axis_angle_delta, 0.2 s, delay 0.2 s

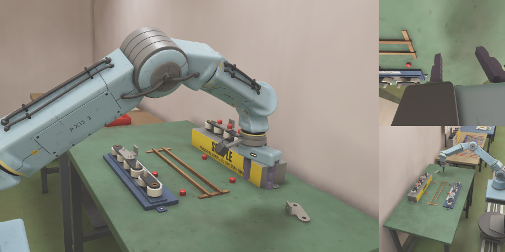R 694 -5 96, 0 0 -100, 20 -98 0, 59. Base. Camera 138 -622 454, 50 82 -28, 86 -50 5

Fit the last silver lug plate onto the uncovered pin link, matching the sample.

position: 2.7 -2.0 -0.6; rotation: 0.01 -0.02 1.00 17.0; gripper: 5.9
base: 0.0 0.0 0.0
